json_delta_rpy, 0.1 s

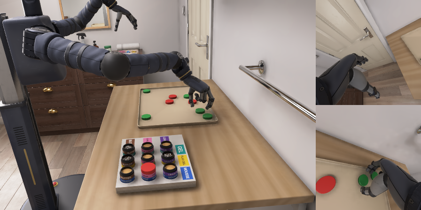R 656 -356 38, 0 -1 -100, 75 -66 0, 51, tips 16 13 125, 23 79 125, 6 79 125, -10 41 66, -21 39 59. L 495 269 320, 0 0 -100, -100 0 0, 96, tips 15 12 123, 21 -106 124, 4 -106 125, -13 -107 122, -28 -104 102. Base. Camera 183 -1261 467, 28 88 -38, 95 -32 -6

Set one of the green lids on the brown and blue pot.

{"right": {"position": {"x": 0.0, "y": 0.1, "z": -5.2}}}
